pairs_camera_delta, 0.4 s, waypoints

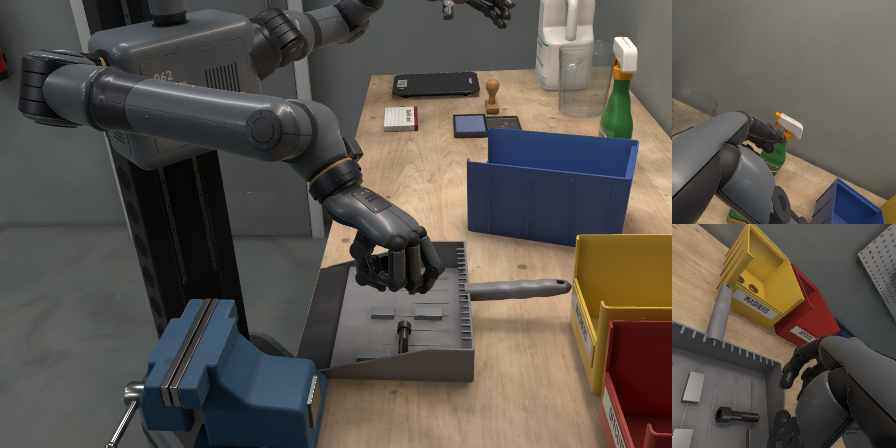R 71 82 788, 9 95 30, 79 11 -60, 12, tips 17 27 108, 26 66 109, 6 43 74, -13 40 66. L 255 -383 1199, 29 80 -53, -95 17 -27, 96, tips 17 13 122, 29 -106 123, 6 -107 125, -18 -107 121. Camera 541, -8 -88 -48

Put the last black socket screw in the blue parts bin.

R: position x=-10 y=+18 z=-7 rotation rx=+1.1 ry=-0.7 rz=+2.2 grip=+1 thumb thumb_x=+0 thumb_y=-1 thumb_z=+1 index index_x=+0 index_y=+1 index_z=+0 middle middle_x=+0 middle_y=+0 middle_z=+0 ring ring_x=+0 ring_y=+0 ring_z=+0 | L: position x=+0 y=+0 z=+0
